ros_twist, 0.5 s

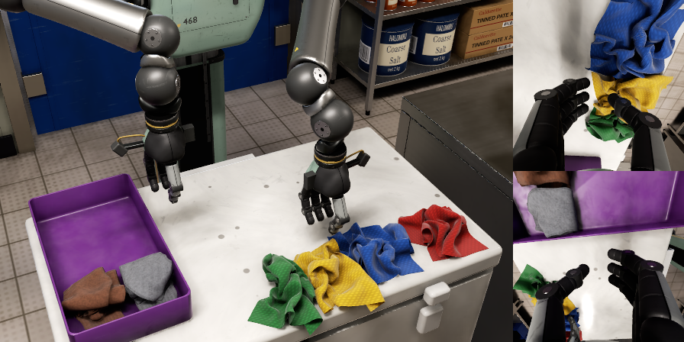R 535 -262 1001, 0 0 -100, -100 2 0, 27, tips 0 -23 145, 23 22 146, 0 21 146, -23 22 147. L 682 11 931, 2 1 -100, 100 6 3, 27, tips 0 23 145, 23 -21 146, 0 -22 147, -23 -22 146. Base. Camera 1491 -527 1780, -72 34 -60, 43 90 0

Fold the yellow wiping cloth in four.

right_twist: {linear: {x: -0.002, y: -0.001, z: -0.001}, angular: {x: 0.00, y: 0.00, z: 0.02}}
right_gripper: {position: 0.027}
right_thumb: {thumb_x: 0.000, thumb_y: 0.000, thumb_z: 0.000}
right_index: {index_x: 0.000, index_y: 0.000, index_z: 0.000}
right_middle: {middle_x: 0.000, middle_y: 0.000, middle_z: 0.000}
right_ring: {ring_x: 0.000, ring_y: 0.000, ring_z: 0.000}
left_twist: {linear: {x: 0.012, y: -0.007, z: -0.057}, angular: {x: 0.00, y: -0.01, z: -0.12}}
left_gripper: {position: 0.028}
left_thumb: {thumb_x: 0.000, thumb_y: 0.000, thumb_z: 0.000}
left_index: {index_x: 0.000, index_y: 0.000, index_z: 0.000}
left_middle: {middle_x: 0.000, middle_y: 0.000, middle_z: 0.000}
left_ring: {ring_x: 0.000, ring_y: 0.000, ring_z: 0.000}
cmd_vel: {linear: {x: 0.000, y: 0.000}, angular: {z: 0.000}}
